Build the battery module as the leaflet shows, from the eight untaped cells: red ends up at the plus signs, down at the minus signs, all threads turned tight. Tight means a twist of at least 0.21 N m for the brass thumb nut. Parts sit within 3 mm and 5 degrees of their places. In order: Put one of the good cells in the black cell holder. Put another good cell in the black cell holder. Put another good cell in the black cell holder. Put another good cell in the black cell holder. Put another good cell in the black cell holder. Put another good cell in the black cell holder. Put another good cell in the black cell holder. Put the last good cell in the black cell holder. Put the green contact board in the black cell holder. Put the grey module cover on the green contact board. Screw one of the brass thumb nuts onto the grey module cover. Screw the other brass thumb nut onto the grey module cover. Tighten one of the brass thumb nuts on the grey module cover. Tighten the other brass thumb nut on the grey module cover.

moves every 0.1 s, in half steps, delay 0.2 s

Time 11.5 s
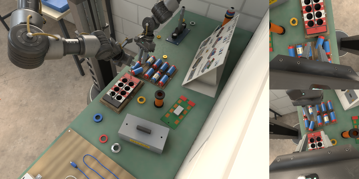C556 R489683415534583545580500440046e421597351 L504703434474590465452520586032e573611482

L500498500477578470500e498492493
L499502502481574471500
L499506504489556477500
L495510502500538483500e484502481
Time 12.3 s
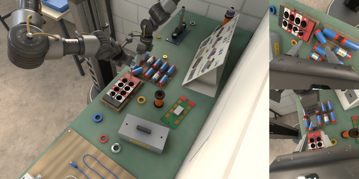C556 R489683415534583545580500440046e421596351 L502706435476593473540535585078e569607475

L489520507511534481500
L490520505511534481500e453506461
L492520505511534483500e454512468
L492518505511534483500e451510467
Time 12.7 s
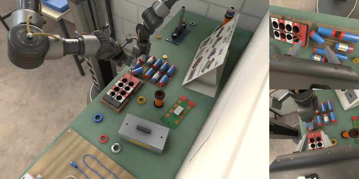C556 R489683415534583545580500440046e421597351 L500710436484598485564522574078e560606465

L493518506511536483500e450512469
L492516504511532483500e453518476
L495514502507526486500e461518483
L495510502506518489500e471518491
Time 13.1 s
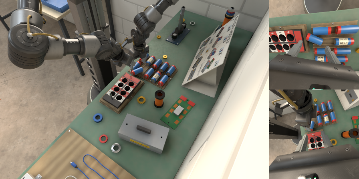C556 R489683415534583545580500440046e421597351 L499714437494600496582508557078e551608459

L497506501504510495500e485516499
L499502502501504498500
hold
Le499506502
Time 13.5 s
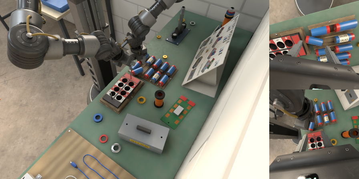C556 R489683415534583545580500440046e421596351 L498715437499600500588500547078e545612457

hold
hold
L500500500
L500510500
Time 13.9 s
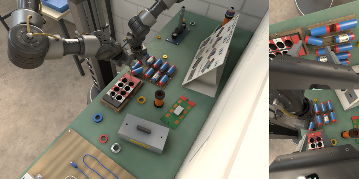C556 R489683415534583545580500440046e421596351 L498715437500600500588500547078e545612457

L501528498501498498500
L501540498e488536510
L501544498500498500500e490546520
L502540501e494542521
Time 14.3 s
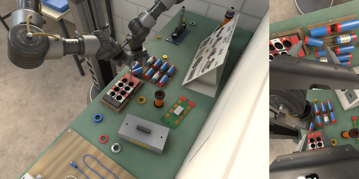C556 R489683415534583545580500440046e421596351 L498719437500600500588500548078e544614458

L500532500e493530514
L501522503500500500500
hold
L500502500
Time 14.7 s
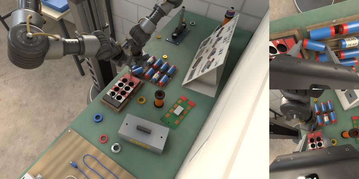C556 R489683415534583545580500440046e421596351 L498727437500600500588500548078e542622461

hold
L500500500500500500460
L500500500500500500460
L500500500500500500460
hold
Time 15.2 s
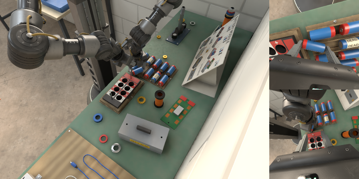C556 R489683415534583545580500440046e421596351 L498727437500600500588500548078e542623461

L500500500500500500490
L500500500500500500490
L500500500500500500490
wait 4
L502488501500498500500
L504478500500494500500
L510480502500486500500
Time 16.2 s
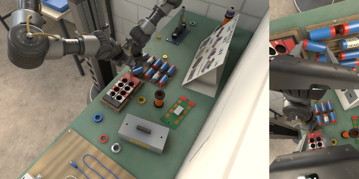C556 R489683415534583545580500440046e421596351 L498727437500600500588500548069e542623461

L514492507500478500500
L517498513500470500500
L520500514500466500500
L523500513500464500500
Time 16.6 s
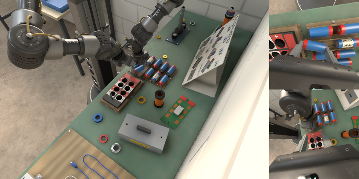C556 R489683415534583545580500440046e421596351 L500724437500600500581500558069e545621462

L523500513500466500500
L517508511500472500500
L512516509500482500500
L505522504500490500500
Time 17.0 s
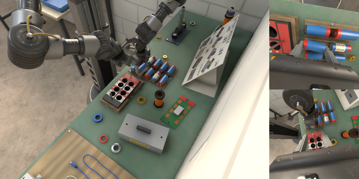C556 R489683415534583545580500440046e421596351 L505724440500600500565500576069e549623467

L501524503500496500510
L500516500500500500509
hold
hold
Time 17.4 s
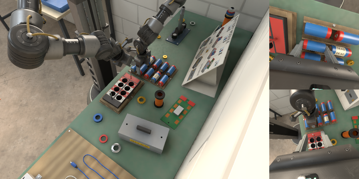C556 R489683415534583545580500440046e421596351 L506729441500600500560500580071e549626469

L500496500
L500478500
L502460501500496500500
L503460503501486498500
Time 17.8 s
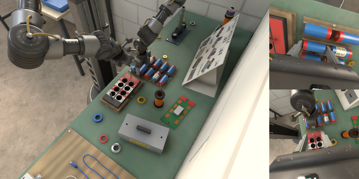C556 R489683415534583545580500440046e421596351 L506729441500600500560500580078e549627469

L503470503501474498500
L502476505500468500500
L504478506500466500500
L504482506500470500500
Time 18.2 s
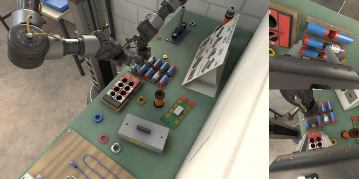C556 R489683415534583545580500440046e421596351 L506721441501600500550499587078e552624469

L502488505500470500462
L500494504500452500500e504504506
L499498502500430500500
L500500500500418500500
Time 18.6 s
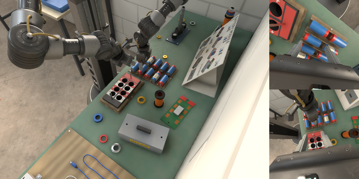C556 R489683415534583545580500440046e421597351 L507718442500600500522500598069e554624471

L502500501500414500500e499504504
L502500501502412501500
L500498500500412500500e499496497
L499502502500412500500e499500497
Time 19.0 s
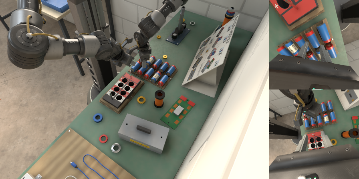C556 R489683415534583545580500440046e421596351 L507718442500600500470500596040e554626473

L500500500500420500500
L500500500502448501500
L500498500500478500500
hold
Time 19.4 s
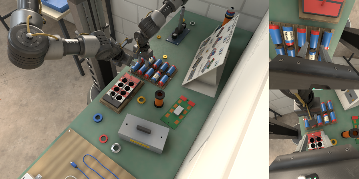C556 R489683415534583545580500440046e421597351 L507718442500600500423500564040e554626473

hold
hold
L502518501500498500500
L502534501500494500500
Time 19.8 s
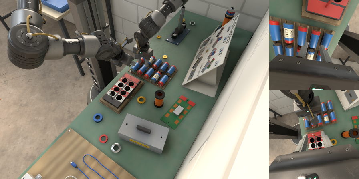C556 R489683415534583545580500440046e421597351 L507718442500600500420500560040e554627473

L501544503
L500540500
L500536500
L500532500
